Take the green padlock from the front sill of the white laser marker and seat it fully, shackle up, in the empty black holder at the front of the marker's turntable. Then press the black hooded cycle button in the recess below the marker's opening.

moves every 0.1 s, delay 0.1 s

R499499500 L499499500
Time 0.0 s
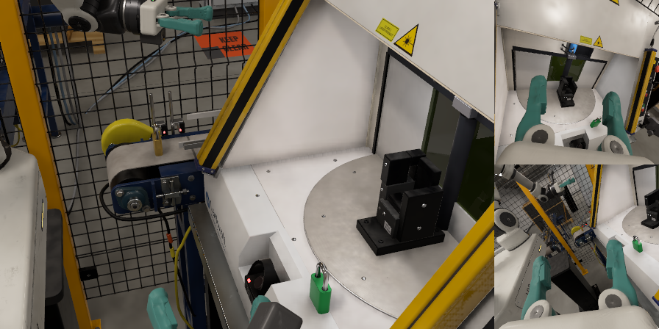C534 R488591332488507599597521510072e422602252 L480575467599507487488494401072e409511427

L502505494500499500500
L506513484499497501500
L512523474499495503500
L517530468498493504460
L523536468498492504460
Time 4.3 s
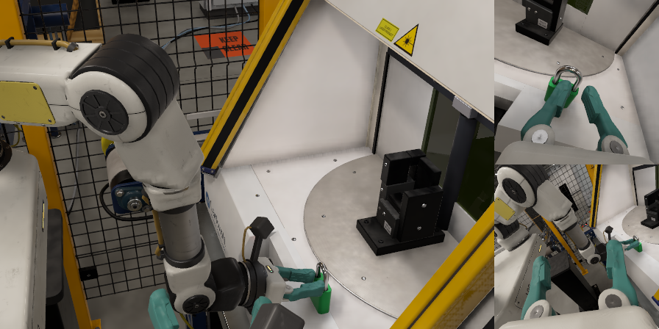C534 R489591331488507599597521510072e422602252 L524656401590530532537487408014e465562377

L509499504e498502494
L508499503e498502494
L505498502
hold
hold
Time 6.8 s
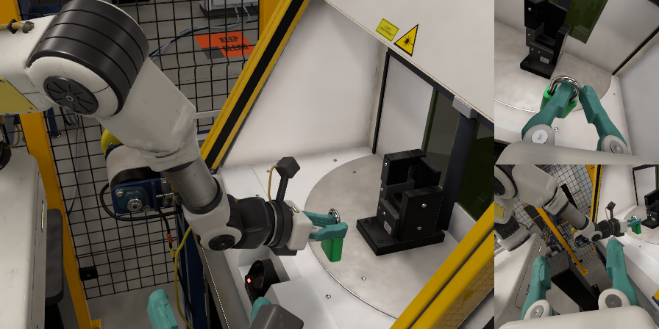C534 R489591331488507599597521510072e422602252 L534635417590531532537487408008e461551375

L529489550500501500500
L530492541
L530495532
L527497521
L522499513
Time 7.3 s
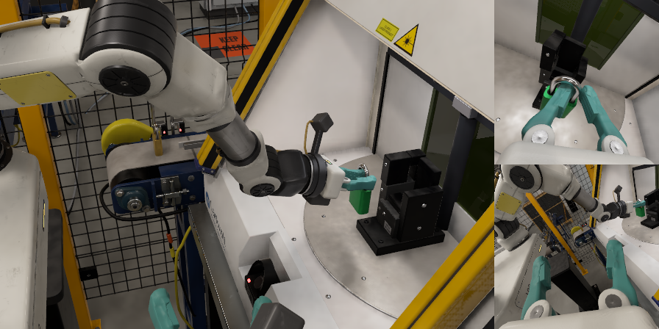C534 R489591331488507599597521510072e422602252 L548632437590530531536487408008e466555386

L512499506
hold
hold
L498499500
hold
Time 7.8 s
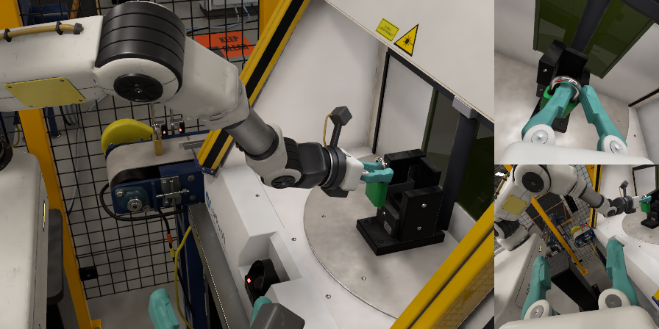C534 R489591331488507599597521510072e422602252 L555632440590531531536487408008e468558389

L504500502
L512502504499500500500
L520502506498500500500
L522501507e504513514
L522501507e503514514
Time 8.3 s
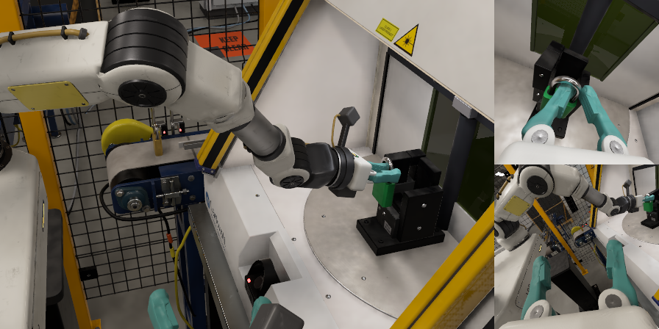C534 R489591331488507599597521510072e422602252 L559633441590531531536486408008e468561392

L521500507e503516513
L519500506e503517512
L517499506
L513500505
L510500504
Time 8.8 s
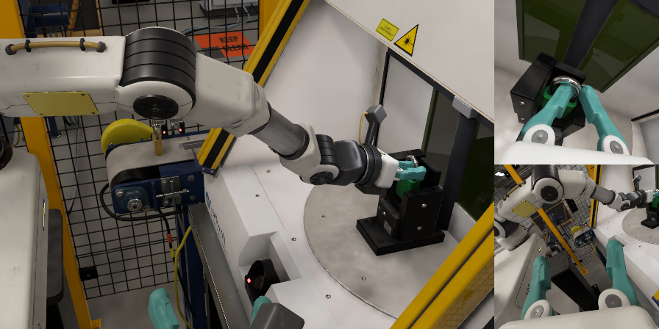C534 R489591331488507599597521510072e422601253 L570633444590531530536486408008e470568398

L506499502
L502498501
hold
hold
hold
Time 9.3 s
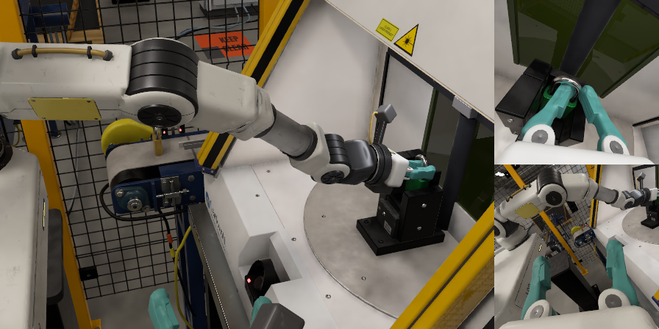C534 R489591331488507599597521510072e422601253 L574634445590531530536486408008e470572400

L499499501
L499501502
L499503502
L499504501
L498504500
L498505500
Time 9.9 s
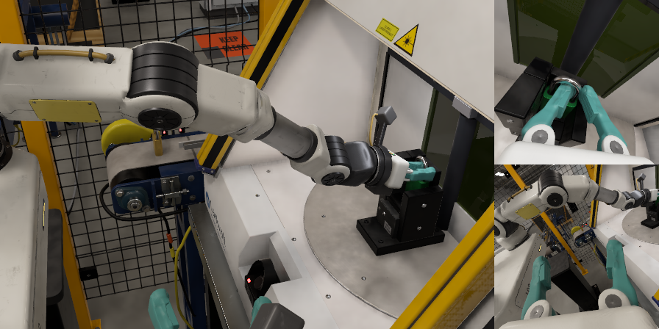C534 R489591331488507599597521510072e422601253 L574635445590531530536485408008e470573400

L498504500
L498505501
L498504501
L498505501
L499503500
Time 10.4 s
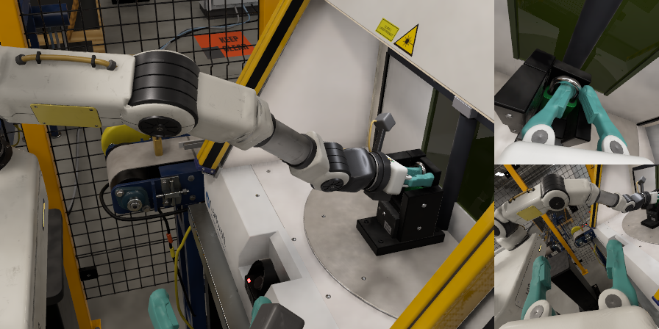C534 R489591331488507599597521510072e422601253 L574638445590531530536485408008e470576401

L498499501
L498498501
hold
hold
hold
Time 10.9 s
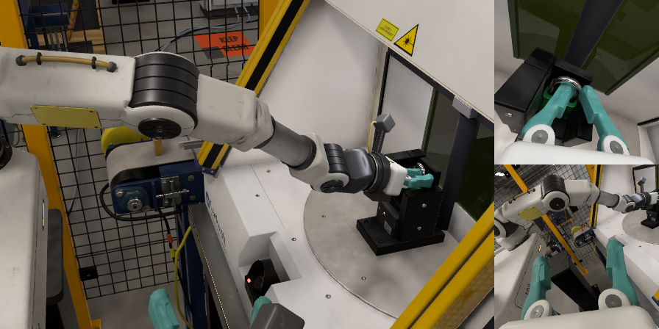C534 R489591331488507599597521510072e422601252 L574638446590531530536486408008e470576401

hold
L498499500500500500510
L499499500500500500507
hold
hold
L498499501
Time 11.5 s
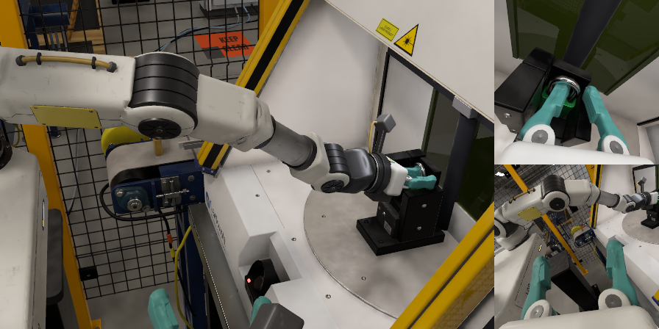C534 R489591331488507599597521510072e422601253 L574638445590531530536486408018e470576401

L496499500
L493499499
L490499498
L487499497
L480498495
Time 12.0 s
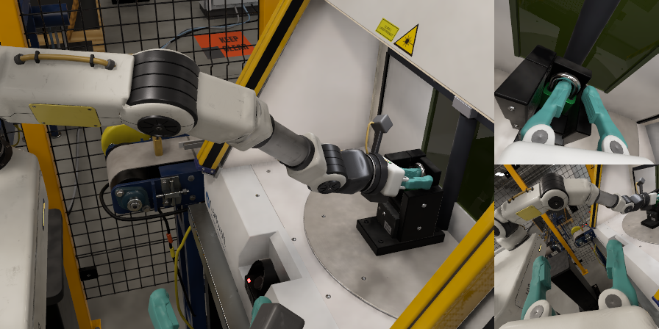C534 R489591331488507599597521510072e422601253 L572638445590531530536486408015e470575399

L471496492
L464495491
L463495491
L474497494
L488499498
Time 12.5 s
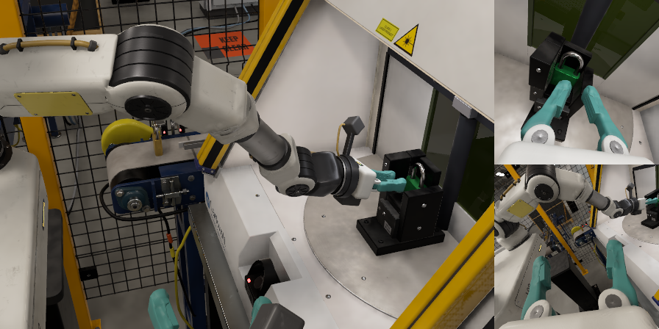C534 R489591331488506599597521510072e422601253 L559637441590531530536486408015e469564391

hold
hold
hold
L483499496500499500485
L467499492500500500500e496485491
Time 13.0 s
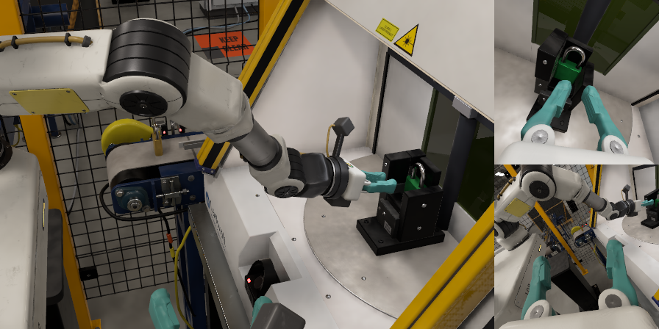C534 R489591331488507599597521510072e422601252 L556637440590531530536486408015e469563390

L453501488500501503500
L449503487500502507500
L446505486500502509500
L445507486500503510500
L444510485500503511500e491482490
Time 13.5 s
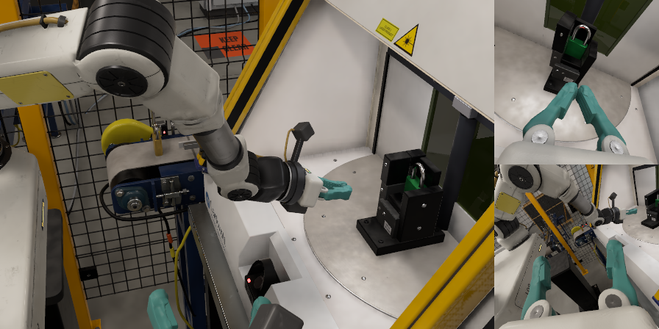C534 R489591331488506599597521510072e422601253 L535638434588538529536488407000e465553384

L445512485499503511500e492485492
L446515485499503511500e494492493
L447518486500503511500e496498493
L449524486500503511500e499505491
L452529487500503511500e502514492
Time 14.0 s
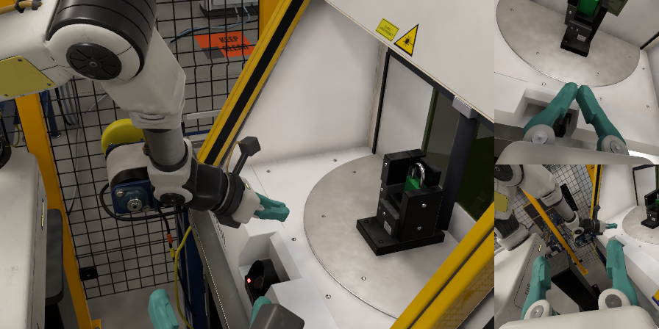C534 R489591331488506599597521510072e422601253 L509644427581553525533494406000e461547379

L459538490500503511500
L470545493499503510500
L487548498499502508500
L501546502500501506500
L510539504500501504500
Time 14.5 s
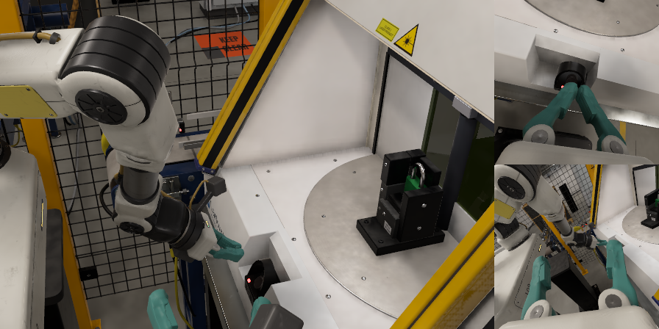C534 R489591331488507599597521510072e422601252 L493663422572566521529499404000e465560376

L512529505
L511520504e504517510
L510514504
hold
L501502502
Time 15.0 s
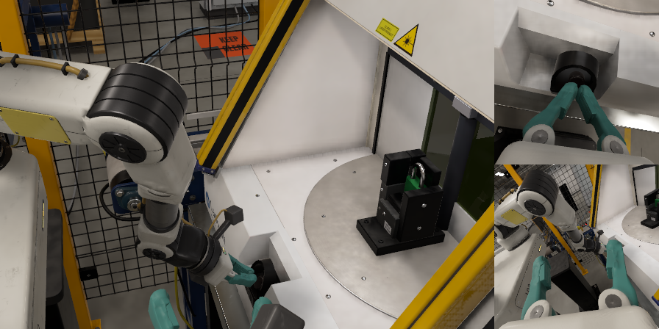C534 R489591331488507599597521510072e422602252 L499678424570568521528500404000e467572380

hold
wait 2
L500500501
L501501502
L502503502
L502503502
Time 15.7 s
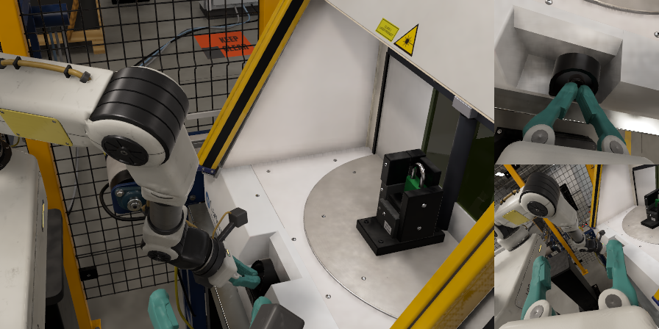C534 R489591331488507599597521510072e422602252 L500679425570568521528500404000e467573380

L503503502
L503503502
L502503502
L502503501
L503503502
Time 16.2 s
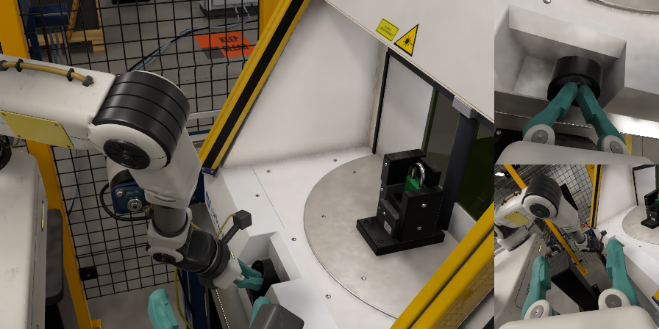C534 R489591331488507599597521510072e422602252 L502680425570568521528500404000e467574381

L499500501
hold
hold
hold
hold
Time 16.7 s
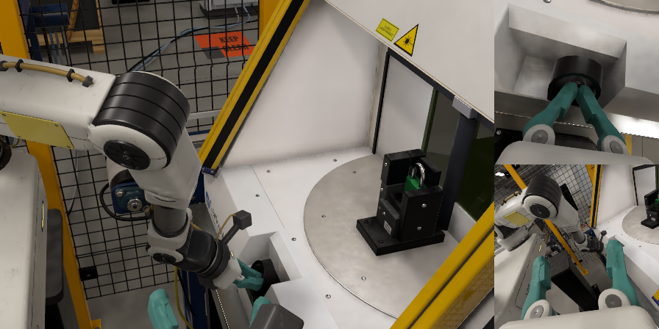C534 R489591331488507599597521510072e422602252 L502681425570568520528500404000e467574381

hold
L493493499
L486485496500500500540
L478474494500500500540
L473466493500500500540
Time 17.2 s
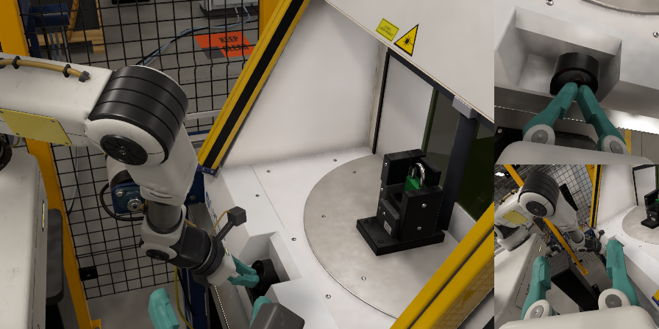C534 R489591331488507599597521510072e422602252 L498677424570568521528500404000e467572380

L472464493500500499540
L476467494500500499540
L484474496500500500540
L490480498500500500532e495480499
L495489500
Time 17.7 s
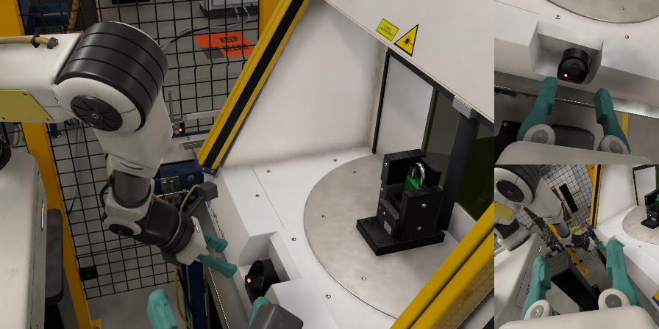C534 R489591331488506599597521510072e422602252 L488662421570568521528500404059e464559374

hold
hold
hold
hold
hold
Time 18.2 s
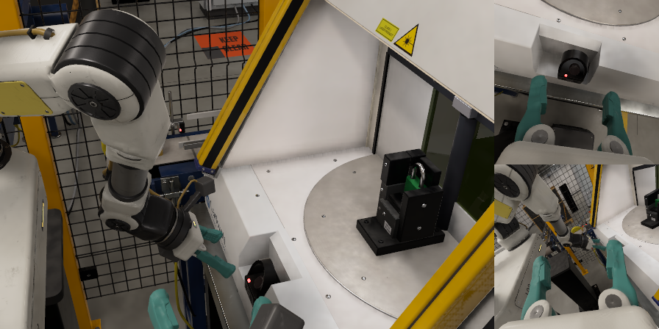C534 R489591331488507599597521510072e422602252 L487660421570568521528500404072e463556375

hold
hold
hold
hold
hold
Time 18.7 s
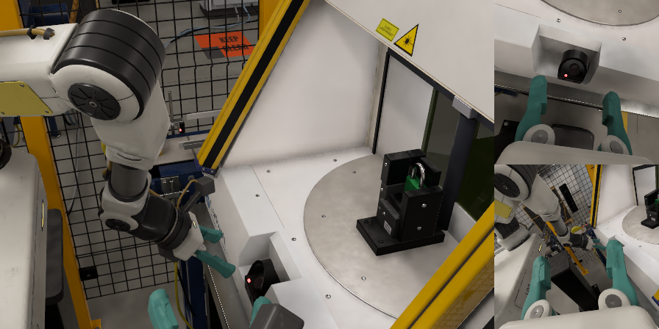C534 R489591331488507599597521510072e422602252 L487660421570568521528500404072e463556375

done
